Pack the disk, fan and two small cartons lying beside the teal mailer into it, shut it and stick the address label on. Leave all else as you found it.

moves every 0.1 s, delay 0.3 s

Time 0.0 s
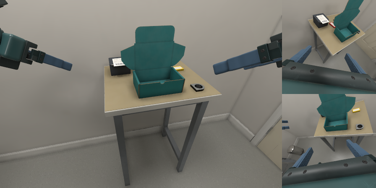C536 R548530315452561563585515550110e625550261 L438537341541563566586497449110e368524250

hold
B502499501
B509495505
B518490511
B527484516
B535480521
B542476525
B548473529
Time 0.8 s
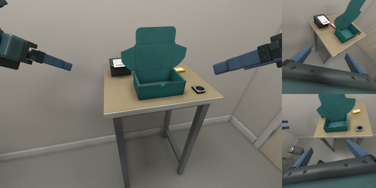C536 R548530315453561564585515550110e624550259 L438537341541563566586497449110e368524250

B553471532
B557469534
B560467535
B561466536
B561467537
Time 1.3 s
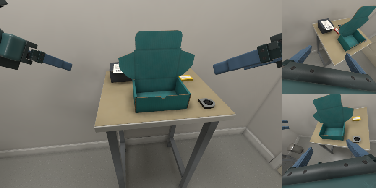C536 R548530315452561563585515550110e623550257 L438537341541563566586497449110e367524249

B559468536
B556469534
B552471531
B547474528
B540478524
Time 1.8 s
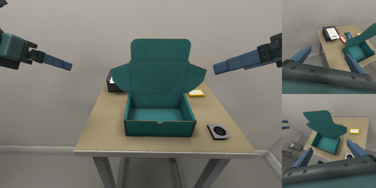C536 R548530315452561563585515550110e623550257 L438538341541563566586497449110e367524249

B532482519
B524486514
B515491509
B507496504
hold
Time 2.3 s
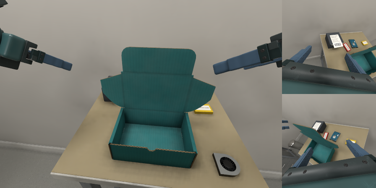C536 R548530315452561563585515550110e624550259 L438538341541563566586497449110e368524249

hold
hold
hold
R502505491494501496500 L496498484498507503500
R503511482488503492500 L492495468495514506500
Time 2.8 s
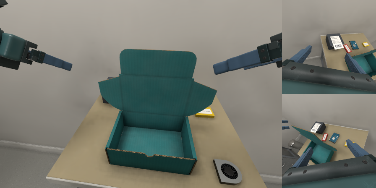C536 R548530315452561563585515550110e625550261 L438537341541563566586497449110e369524250

R504513477486504490500 L489494461494517506500
R505514477486504490500 L489494461494518507500
R507516475486504490500e502483498 L489495460494518507500
R508519473485504490500e507479489 L489495462494516507500
R512523470485504491500e510481480 L493497476496510504500
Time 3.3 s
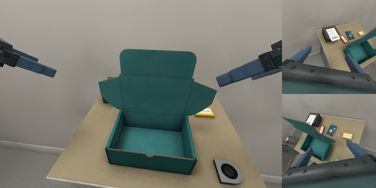C536 R550535308463575555589512544110e624546263 L434536329548570554575499434110e367536251

R515527467485504491500e512487476 L497499491
R517531465485504491500e510495478
R517530466486503492500e508501480
R511519478491502495500 L500500500
R504507492
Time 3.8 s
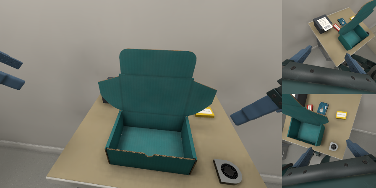C536 R556547292481592534594507534110e627537257 L431534316551576540562500422110e367545254

hold
hold
R506508520501492499500
R513517540501484498500
R517522550501481498500
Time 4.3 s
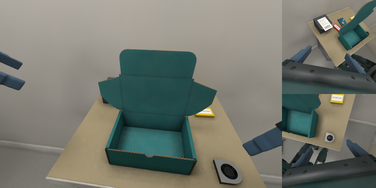C536 R560554285487596525595505531110e630537251 L431534316551576540562500422110e367545254

R516521550501481499500
R514521549502481499500
R511520550502482499500
R505518551502483499500
R498517551502484499500
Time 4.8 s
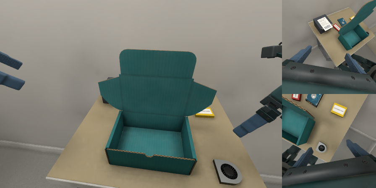C536 R566562306482596521582502556110e629544253 L431534316551576540562500422110e367545254

R490515550502484499500
R482513549502485499500
R473511544502485500500 L500500500500501500500
R465510537501484501500
R457509529501483501500
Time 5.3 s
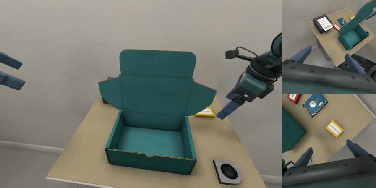C536 R566571332478596517562500579110e621550266 L431534316551576540562500422110e367545254

R451508523501482501500
R447507519501481502500
R449506517501482502500
R466504511501488501500
R485502505
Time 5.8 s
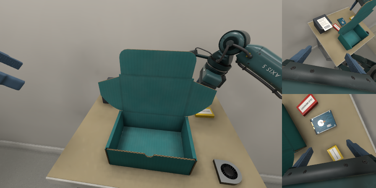C536 R545576348472596510535500594110e604552285 L431534316551576540562500421110e367545254

hold
hold
hold
R497512501
R494524502500500501500
R493528503
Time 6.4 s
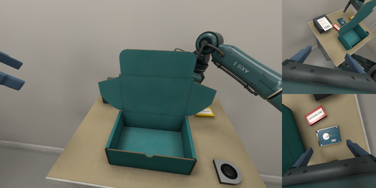C536 R533578352470595507521499598110e593551292 L431534316551576540561500421110e367545254

R495523502
R496519501
R497516500
R499509500
R500503500
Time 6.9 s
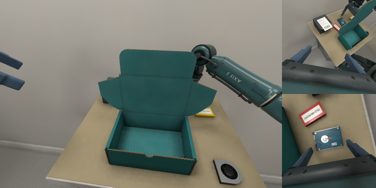C536 R531588353469595507521500598110e592556292 L431534316551576540561500421110e367545254

hold
hold
R500500500500500500493
hold
hold
R500500500500500500493
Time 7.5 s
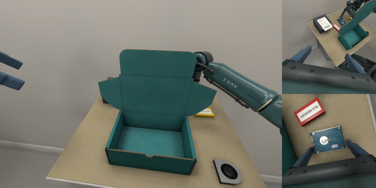C536 R530592353469595507521500598110e592558291 L431534316551576540561500421110e367545254

hold
R500500500500500500493
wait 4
R503482499 L497516514500500499500
R509466497500501500500 L494531528500500497500
R523467491499505498500 L493539534500500496500e505530507
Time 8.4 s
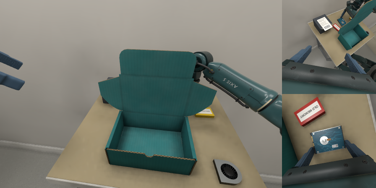C536 R530592353469595507521500598100e592558291 L431534316551576540561500421110e367545254

R537480483497510497500 L494538532500501497500
R547490477496513497500 L499536529
R550494474496514496500 L506534524499500500500
R546495471496514496500 L518529515497500502500
R539493469496514496500 L529524506496500505500e507501521
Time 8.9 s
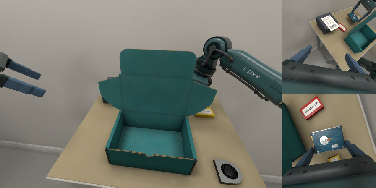C536 R542580348473596508531501595100e598553289 L428550331555574539560497420110e369555257

R530492466497514497500 L535515502495500508500e518518540
R522489463498514497500 L537505503494500511500
R513486458498513498500 L532492509493500513500
R505483454499513499500 L526483513494500514500
R499481452499513499500 L516485510496500511500e527484540
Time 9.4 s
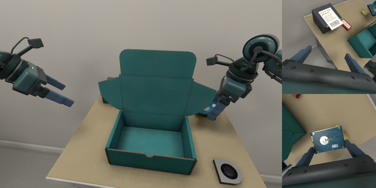C536 R563576329482598509557503582100e618551271 L443563337547582532561496421110e376560273

R495480450500513499500 L507492505498500506500e510486516
R490481453500513500500 L501497501e499492502
R486483459501514500500e507483488 Le499498500
R482486467501515500500e503478495 Le500500500
R478488473501515500500e498481505
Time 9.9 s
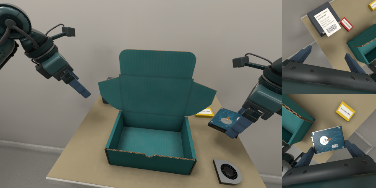C536 R563568307486598512573502568100e625548261 L450558341533591526561500421110e387557290

R473492481501515500500e491486518
R469495489502516500500e484482526
R464498498503517501500e478479531
R460500505503518501500e471479537
R456503512503518501500
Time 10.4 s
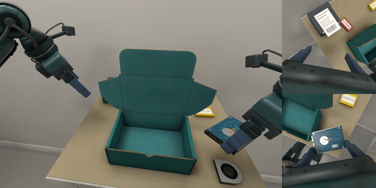C536 R553562292491598518589500545100e625539261 L450558341533591526561500421110e387556290

R453506517504518501500e457480540
R451507519504519501500e453475535
R451507520504519501500e449478531
R453508520504518501500
R457510519504517501500
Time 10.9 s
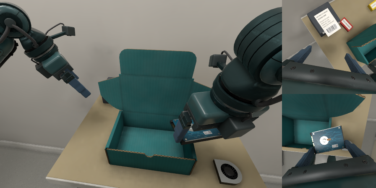C536 R528564298498597526599499510100e603525284 L450558341533591526561500421110e387556290

R472508512503511501500
R489505505
R499502501
hold
hold
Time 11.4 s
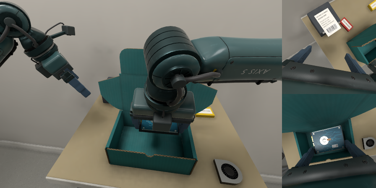C536 R511568305504595531599500487100e584521294 L450558341534591526561500421110e387556290

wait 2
R500519501
R500538501
R501547500
R500544500
R500534500
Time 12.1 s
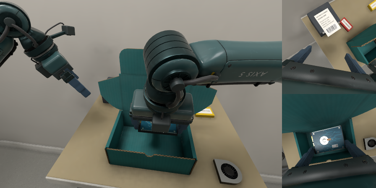C536 R510571305504595531599500487100e584523295 L450558341534591526561500421110e387556290

R500522500
R500510500
R500503500500501499500
hold
R500500500500500500500
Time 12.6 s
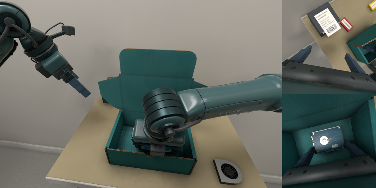C536 R510591305503595531599501488100e583534297 L450558341534591526561500421110e387556290

hold
R500500500500500500511
hold
hold
hold
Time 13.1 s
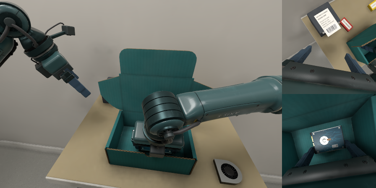C536 R510592305504595531599500487100e583534297 L450558341534591526561500421110e387556290

R500498500
R500484500
R500468500
R501458500500499500500
R502456499500498500500
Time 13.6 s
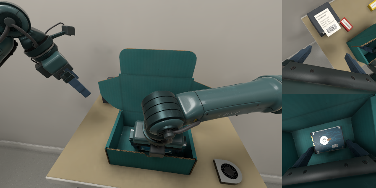C536 R510591305504595531599500487110e583534297 L450558341534591526561500421110e387556290

R504464496500494500500
R507476495500491500500
R506488496
R502496499500498500500
hold
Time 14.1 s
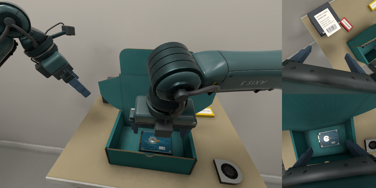C536 R512571304502595531600500493110e585525294 L450558341534591526561500421110e387556290

hold
R506500495500493500469
R512499491501485500500
R516498490501482501500
R516499491500482501500e529504485
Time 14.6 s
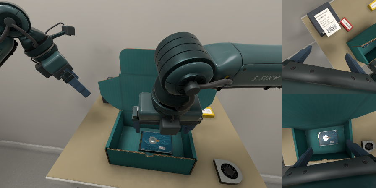C536 R513569304501595531600500498110e587524293 L450558341534591526561500421110e387556290

R517499493500482500500e528505484
R518499495501482500500
R520500496501482500500
R521500497500482500500
R521499498500482500500
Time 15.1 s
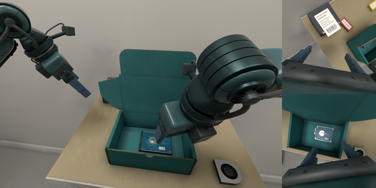C536 R522569299489595531594501533079e603528285 L450558341534591526561500421110e387556290

R521499499500482501500
R522500499501482500500
R522500498501482500500
R521501498500481500500
R521502497500481500500
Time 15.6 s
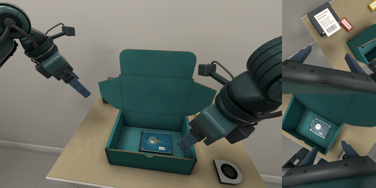C536 R532568298479594526580501560079e615533275 L450558341534591526561500421110e387556290

R521504496501482500500
R520505494501482501500
R520508492500482500500
R519509491500482500500
R519512489500482500500
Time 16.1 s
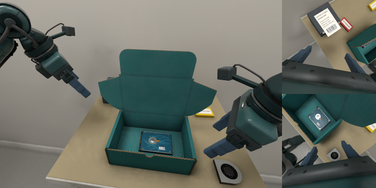C536 R543569296471594519556500583079e626539260 L450558341534591526561500421110e387556290

R519513488501482500500
R518514487501481500500
R517513488500482500500
R511509492500489500500
R505504497500495500500
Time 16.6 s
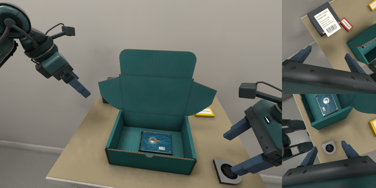C536 R554576290465593508522500597079e632543242 L450558341534591526561500421110e387556290

R501501499
hold
hold
R498512501500500500495
R495525502
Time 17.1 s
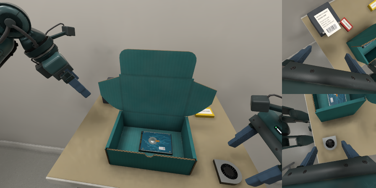C536 R557578288464593504512500599079e633543238 L450558341534591526561500421110e387556290

R495528502500500500495
R496523502500500500495
R496519501500500500495
R497516500500500500495
R498509500500500500495
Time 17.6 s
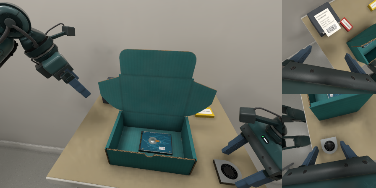C536 R556587288464593504512500599069e633546239 L450558341534591526561500421110e387556290

R500503500501500500495
R500500500501500500495
R500500500500500500495
R500500500
hold
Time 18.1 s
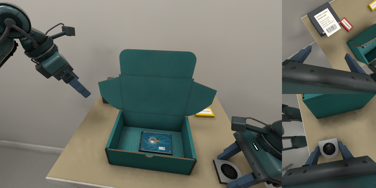C536 R555593289464593505512500599058e633548239 L450558341534591526561500421110e387556290

R500500500500500500495
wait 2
Le497495498
Le492486494
Le489478491
L500500500e488477490
Re500498500 Le490478491
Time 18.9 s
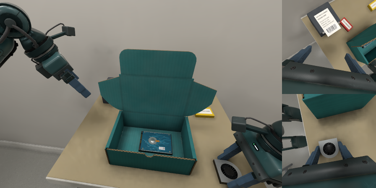C536 R555593289464593504512500599058e633548239 L450558341534591526561500421110e386555289

Le491479491
Re500497500 Le493479491
Le495482492
Le496482493
Le496481492
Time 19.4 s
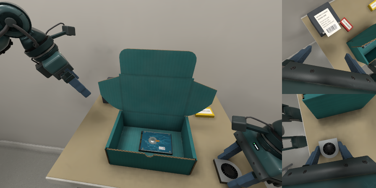C536 R555592289464593504512500599058e633547239 L450558341534591526561500421110e381544285

Le497483493
Le498482493
Le499483494
Le499485494
Le500483494
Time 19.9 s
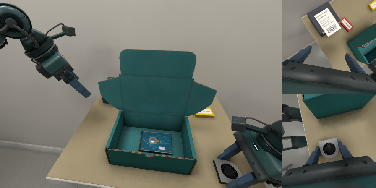C536 R555592289464593504512500599058e633547239 L450558341534590526561500421110e379534281

Le501481494
L500500499500500501500e501483494
Le501483494
L499501500e501485494
Le501490496
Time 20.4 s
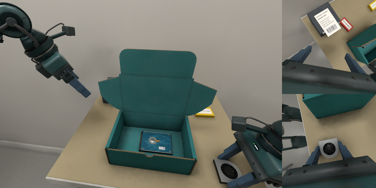C536 R555592289464593504512500599058e633547239 L450558341534590526561500421110e378525277

hold
hold
R503482500 L511500516502507502496
R504465500 L523501533504514505500
R494459502 L531502538504516506500
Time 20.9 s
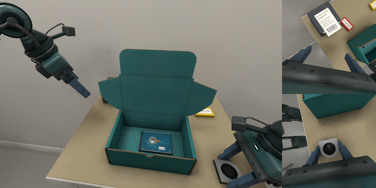C536 R555592289464593504512500599058e633547239 L450558341533591526561500421110e379519275

R479462504500500500500 L534502532503514506500
R466466506 L539503523502511504500e537488531
R458472508 L546504516501509503500e538489527
R454478511500501500500 L549508508500508502500
R454484514 L548513501499509502500
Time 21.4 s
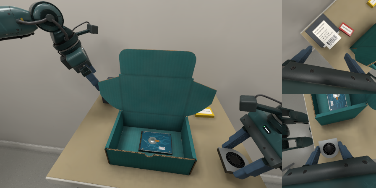C536 R552577289465593504512500599058e632543245 L462558354531592524544508410106e392514289

R454491520e466488547 L545521494497511501500
R455497525 L542528489495512501500
R457501528 L538534485494514501500
R461504526 L533535484494515502500
R476505516 L521524489495510501500
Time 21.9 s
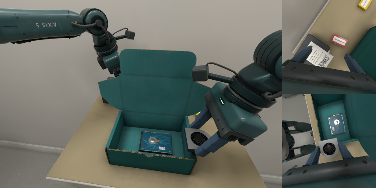C536 R526566297465594504513500599058e613537278 L489566357531594515524507403106e414513304

R492504506 L510511495498504500500
R500502501 L502502498500501500500
R501501500 L500500499
hold
hold
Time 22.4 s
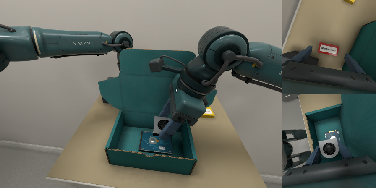C536 R513568306465594505513500599058e603537286 L500578352530595502508500400106e422518309

R501517500 L503512500500500500496
R500535500 L506525501e506507504
R500544500 L506529501500500500496
R500540500 L504522501500500500496
R500530499 L503518500500500500496
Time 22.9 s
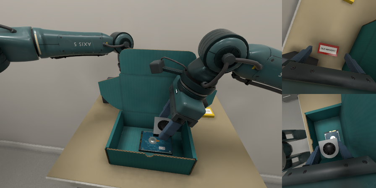C536 R513571306465594505513499599058e604538286 L501579352530595503507500400103e423519310

R500519499 L502515501500500500496
R500509500 L502509500500500500496
L501503500500500500496
L500501499500500500496
L500501499500500500496
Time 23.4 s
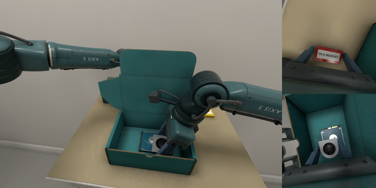C536 R513589305465593505512500599058e605548285 L503591352530595502507500400094e425524312

L500501499500500500496
L500501500500500500496
L500501500500500500496
hold
L500501500500500500496
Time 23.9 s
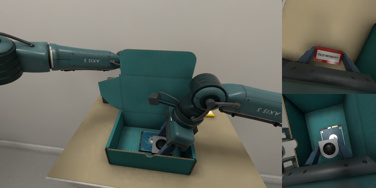C536 R513589306465593505512500599058e605548285 L503592352530595503507500400084e425524312

L500501500500500500505
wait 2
R500500500500500500526 L496482500
R500497500 L493463500500499500500
R500483500 L491449502501495498500
R500468500 L490446502502491496500
R503459499500501500500 L489444503503489495500e483474484
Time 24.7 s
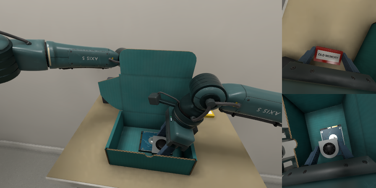C536 R513589306465593505512500599065e605548284 L502587352530595503507501400083e425523311

R508457496500503500500 L490444503503488494500e485475484
R521465491500508500500 L490444504503487494500e487478484
R533475487499513500500 L490445504503487494500e488480484
R542484484499516499500 L490446502503487495500
R545489484500517499500 L489447500503487495500
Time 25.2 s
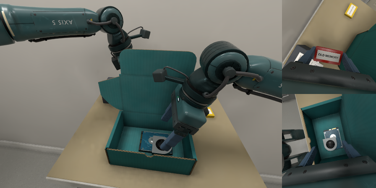C536 R516571305465593506516499599084e605540285 L497558353537592513525503403083e417511304

R545492490500518499500 L488451495502486495500
R544495498499518499500e527497460 L487456489502486495500
R541498508499518499500 L486461482501485496500
R538500517499518499500 L485466475501485497500
R536503526499519499500 L484472468500484498500e483484472
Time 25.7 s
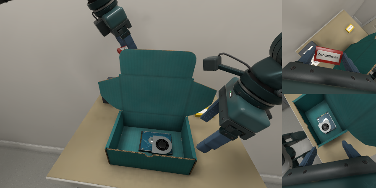C536 R538564298469594516545500589084e621536267 L491531352541587527549504413083e411501296

R535505532499519499500 L482478462499484498500e482485469
R533506534499518499500 L483484458498484499500
R532506535499518499500 L485490456498483499500
R528507534499518499500 L491498459497483499500
R522508531500518499500 L496505464497484500500e495497489
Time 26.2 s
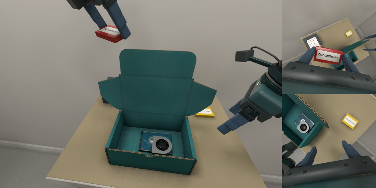C536 R558565310477594523572501569084e628537255 L482515336536585538571501430083e402492282

R515509529500519499500 L503513470496484501500e502497499
R509510528500519499500 L509521476496484501500e508497506
R501510525499518499500 L516529482495485501500
R495511523499518499500 L522535487495485501500
R489512521500518499500 L527541491494485501500
